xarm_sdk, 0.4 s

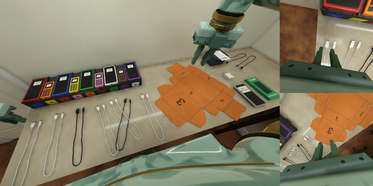R 408 -328 1032, 0 0 -100, -50 -87 0, 24. L 464 486 833, 1 0 -100, -9 -100 0, 24. Base. Camera 176 -20 1266, 54 -16 -83, -28 -96 0
right.set_servo_cartesian([407.7, -328.3, 1032.4, -179.9, 0.1, -29.8])
right.set_gripper_position(188)
left.set_servo_cartesian([464.3, 485.8, 833.1, 179.8, -0.5, -5.0])
left.set_gripper_position(182)
base.move(0.0, 0.0, 0.0)

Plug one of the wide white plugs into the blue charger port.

right.set_servo_cartesian([407.5, -328.5, 1032.4, -179.8, 0.1, -29.8])
left.set_servo_cartesian([465.0, 485.7, 826.5, 179.9, -0.6, -5.0])
